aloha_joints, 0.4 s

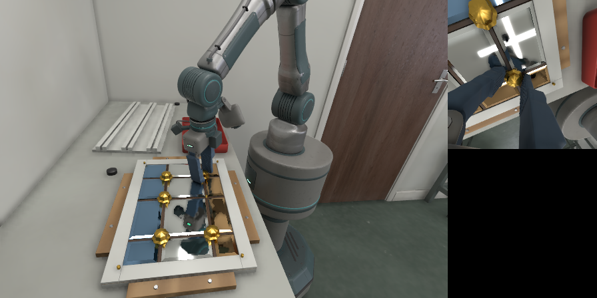R joints -38 21 114 -4 56 -103, 378 255 34, -11 -15 -98, -58 -79 19, 33. Torso joints 44. Base. Camera 440 808 405, -17 -86 -48, -99 15 8
[-0.663, 0.362, 1.992, -0.065, 0.970, -1.804, 0.37, 0.044, 0.000, 0.000, 0.000]

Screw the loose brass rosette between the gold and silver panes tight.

[-0.715, 0.332, 2.045, -0.231, 0.866, -2.502, 0.37, 0.044, 0.000, 0.000, 0.000]
